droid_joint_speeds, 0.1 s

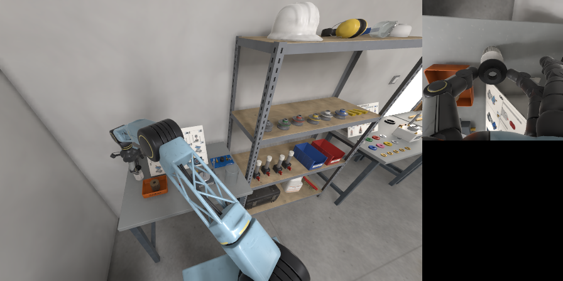R joints -30 59 4 59 -5 61 34, 815 462 904, 3 0 -100, 100 0 3, 53, tips 0 -39 176, 30 95 176, 0 37 178, -30 95 176. Torso joints 492. Camera 23 179 1656, 76 -22 -61, -28 -96 0

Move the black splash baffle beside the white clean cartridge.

[-0.01, 0.10, -0.01, 0.00, 0.00, -0.10, 0.01, 0.75, 0.000, 0.000, 0.000, 0.000, 0.000, 0.000, 0.000, 0.000, 0.000, 0.000, 0.000, 0.000, 0.000]
